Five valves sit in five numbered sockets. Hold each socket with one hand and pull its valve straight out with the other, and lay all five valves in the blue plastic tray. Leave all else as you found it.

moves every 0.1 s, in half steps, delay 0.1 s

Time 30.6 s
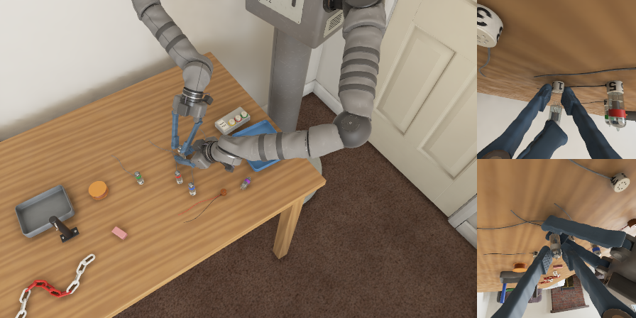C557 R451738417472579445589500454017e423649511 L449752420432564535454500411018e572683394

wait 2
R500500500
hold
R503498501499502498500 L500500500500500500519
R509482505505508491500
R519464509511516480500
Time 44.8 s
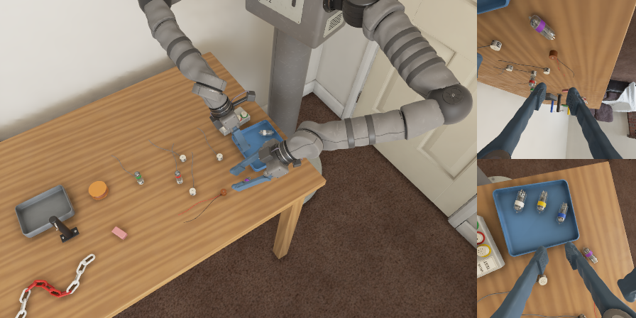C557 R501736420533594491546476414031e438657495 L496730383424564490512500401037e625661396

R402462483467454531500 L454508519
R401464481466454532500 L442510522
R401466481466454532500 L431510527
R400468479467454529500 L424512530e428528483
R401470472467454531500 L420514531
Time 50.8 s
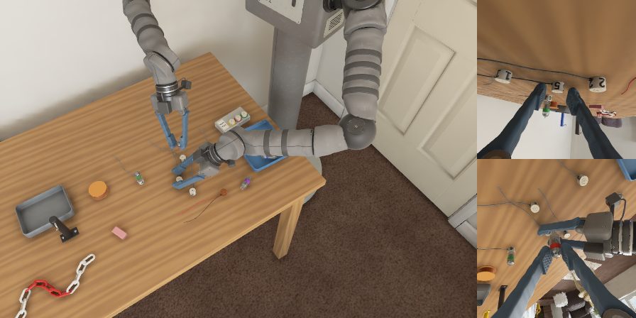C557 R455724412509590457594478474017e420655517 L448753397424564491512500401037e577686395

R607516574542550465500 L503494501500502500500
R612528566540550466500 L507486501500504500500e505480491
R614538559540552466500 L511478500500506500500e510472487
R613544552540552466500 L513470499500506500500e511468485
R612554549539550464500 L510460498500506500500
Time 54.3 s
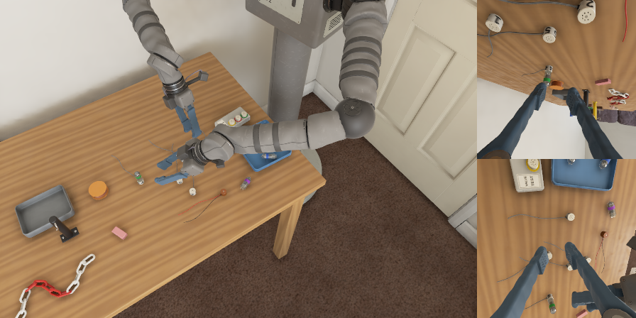C557 R460729426518596479568472432031e420652517 L439734391423564500499500400037e569666390

R378474447468458533500 L467506514
R376476443468458533500 L467504514
R380480437466458534500 L467504514
R385484433466458534500 L467506514
R402492426466458534500 L467506514
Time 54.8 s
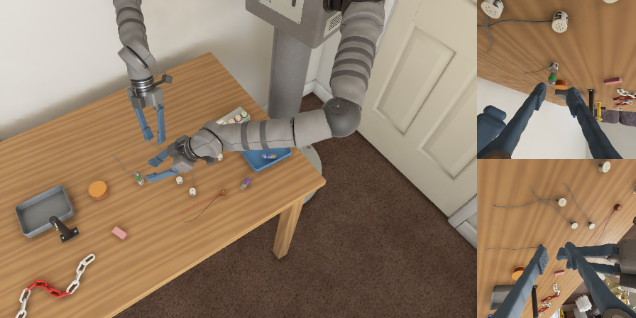C557 R432723414505591459592480465031e417655522 L431735395423564500499500400037e562668392

R421496425466458534500 L469506513
R450502432470462532500 L472504512
R470506445472468527500 L480504509
R489506463482478519500
hold
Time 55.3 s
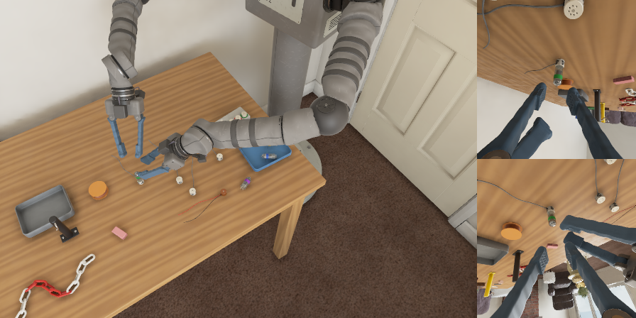C557 R418723399500581441600498497031e419663521 L425736397423564500500500400037e555669394

hold
hold
hold
R501514497 L491514499
R502532495 L485528500
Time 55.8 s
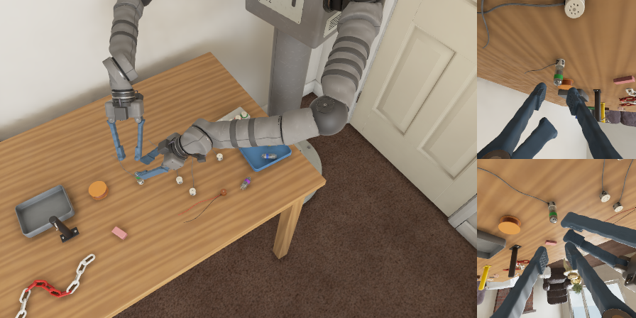C557 R418723398500579439600500500031e419665521 L425736397423564500500500400037e555670395

R501550491e509522490 L476542499
R501560491e512526488 L475546497
R499564492e514530488 L473548498
R500566494e517534489 L474548500
R501560493e515532489 L476542499
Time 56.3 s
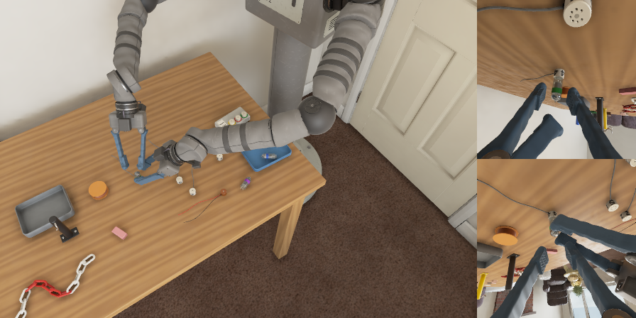C557 R418735396500579439600500500031e422669519 L419746397423564501499500400037e549674399

R500552494e514528492 L482536499
R500538496e512520493 L487526499
R501526497e508514494 L491516499
R499514498e504508498 L495508498
Re502504499 L497504499
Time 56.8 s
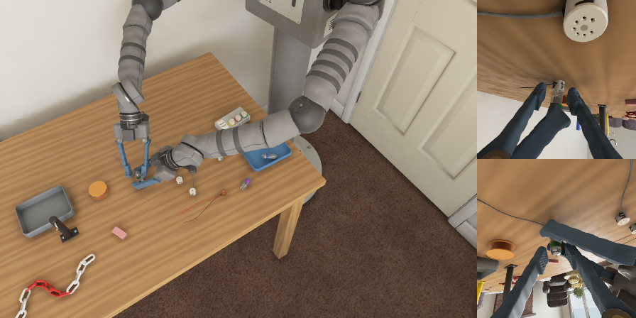C557 R418744395500579439600500500031e425675517 L416752397423564500500500400037e543678403

L498502501
hold
hold
R500500500500500500469 L500500500500500500463
hold
hold
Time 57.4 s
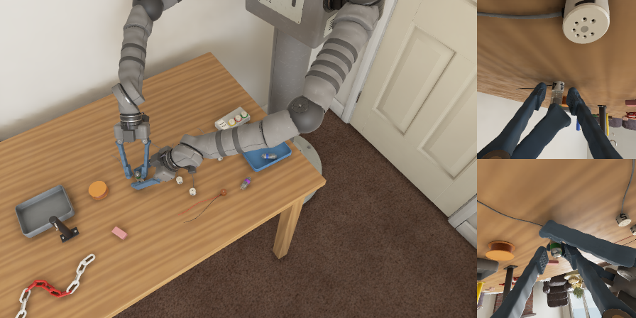C557 R418745395500579439600500500031e425676516 L416753397423564500500500400037e543679403

hold
hold
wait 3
R500494500
R500488500
R500482500
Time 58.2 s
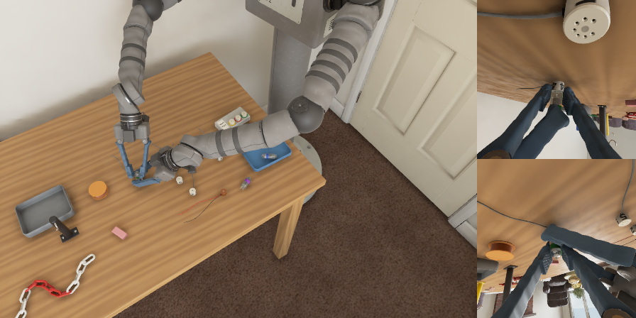C557 R418745395500579439600500500017e425676516 L416753397423564500500500400019e543679403

R500476500
R500468500499500498500
R502460499
R502452499 L504514498
R502448499
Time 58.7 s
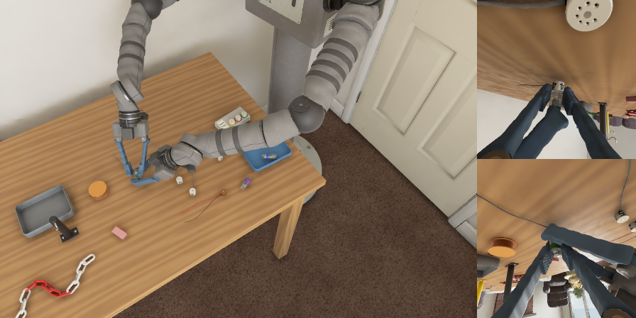C557 R418742395500579439600500500017e424674517 L415751397423564501500500400019e543678403

R501474502
hold
hold
hold
R496484512505508496500 L500500500500500500519
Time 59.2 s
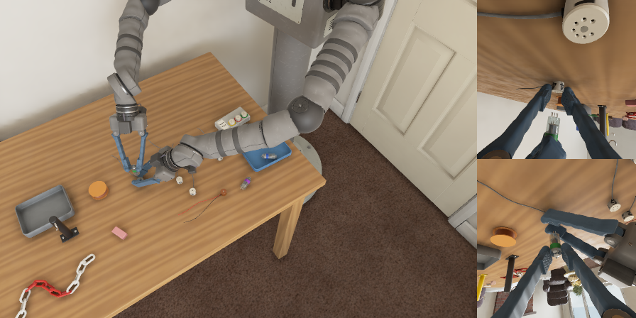C557 R418735395500579439600500500017e423671518 L416753397423564500500500400019e543679403

R493466525512516488500
R494442542518524481500
R502432556523528477500e478434516
R523428564525530477500e476426521
R543430571527532476500
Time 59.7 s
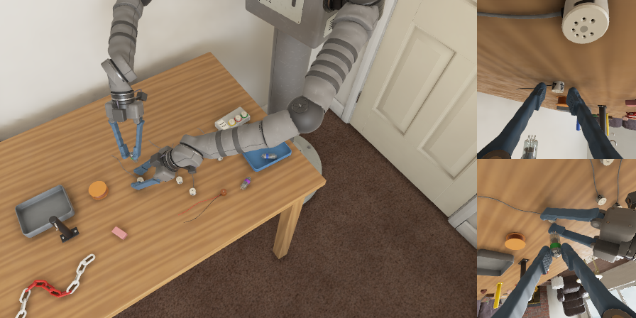C557 R418725403500585447598490484017e420664520 L416753397423564500500500400038e543679403

R569444566526532474500
R586458561526532474500 L502498499
R602478553528532473500 L504492500
R613490546528532473500 L510482498
R617502540528532473500 L517472499
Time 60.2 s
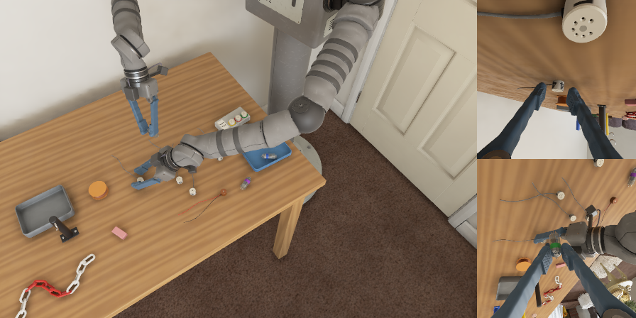C557 R435715416506593463587477457017e416650523 L416752397423564500500500400038e543678403

R618510533526532474500 L527462497500500500533
R618520528527532476500 L535450496
R619524524526530474500 L543442495e550460464
R616532523526530474500 L549438492
R614536519526532474500 L553440491
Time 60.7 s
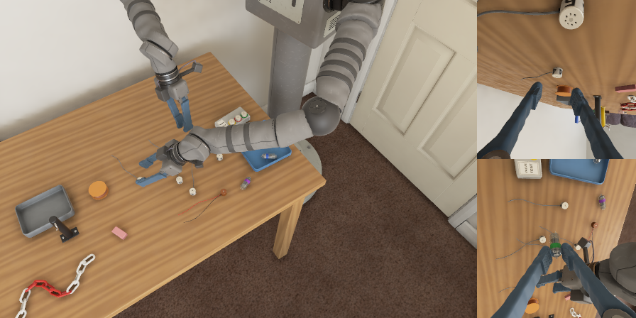C557 R461718423517596479568473432017e420645516 L423742396423564500500500400064e551673397

R614540517524532475500 L555444492
R612544514524532475500 L557446491
R609550513524532475500 L556450489
R606554510524532475500 L552458489
R603560507524532475500 L544474490
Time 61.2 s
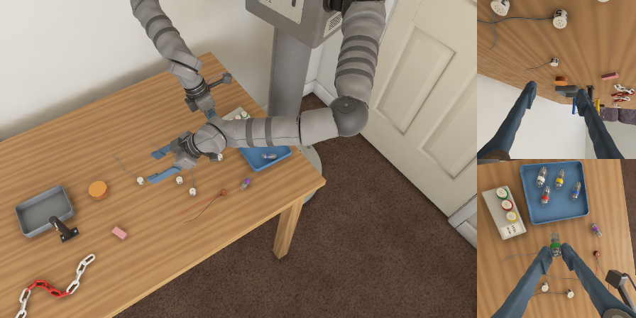C557 R486728426531595491544478413017e427649506 L436729394423564500500500400071e565665390

R598564507524532475500 L532488493
R591568505524532475500 L517498495
R581570503523532477500 L508500499
R564566502523532477500
R548560500521530478500
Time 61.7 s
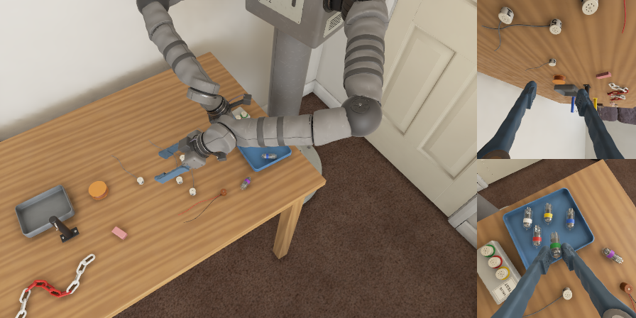C557 R507743428547588500518490402017e435661498 L441727393423564500500500400071e572663389

R532548499516524482500
R519538499512518486500
R511526500506512493500
R506518500503506497510
R502510499
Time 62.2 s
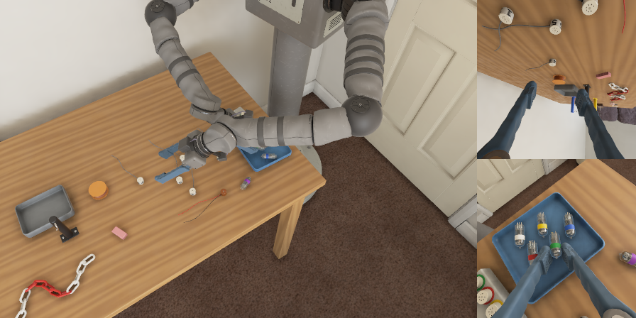C557 R513752428557582501501500400017e439672498 L441727392423564500500500400071e572663389

hold
R500502500
hold
hold
R500488500
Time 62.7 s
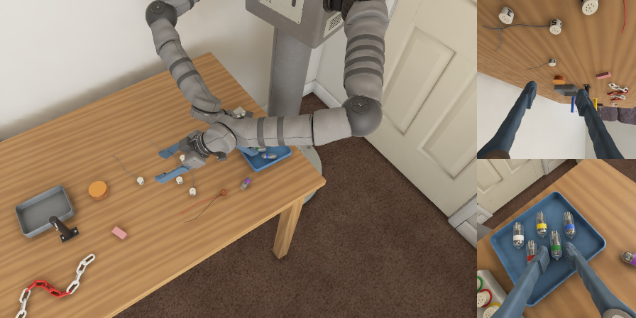C557 R513753428557582501501500400027e439673498 L441727392423564500500500400071e572663389

R498476501
R494458500e487466501
R489444500500500500540
R484432498500500500540
R480426500502500499540
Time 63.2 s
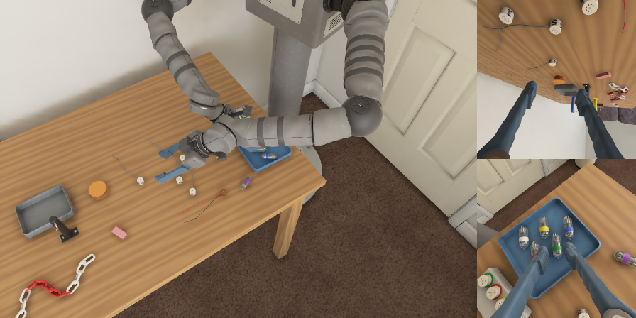C557 R512745428557582500501500400027e437668498 L441727393423564500499500400071e572663389

R477426501502500499540
R476428499500500500540
R477442501500500500522
R483456501
R489476500
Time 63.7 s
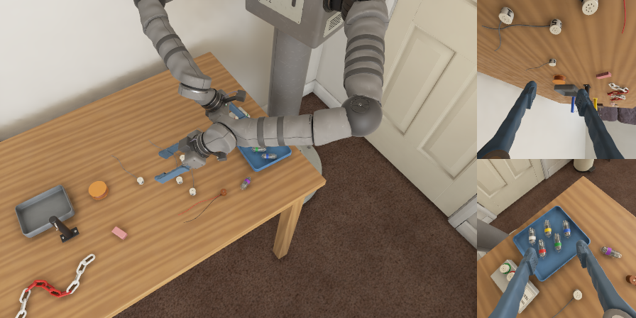C557 R506730428557582500500500400070e433658500 L441727393423564500499500400071e572663389

hold
hold
hold
R500500500
hold
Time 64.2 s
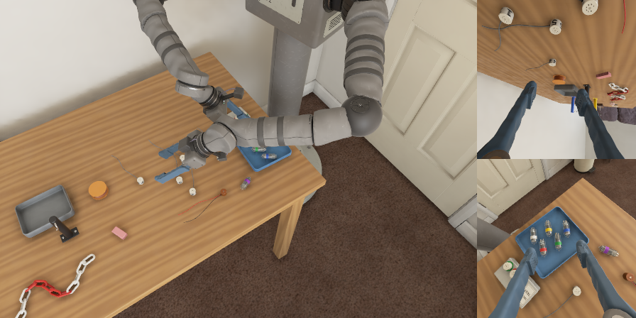C557 R506728427557582500501500400070e432656500 L441727392423564500500500400071e572663389

hold
hold
hold
hold
hold
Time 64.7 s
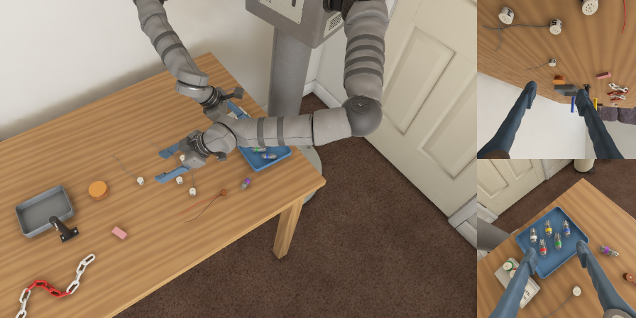C557 R506728427557582500501500400070e432656500 L441727393423564500500500400071e572663389

done
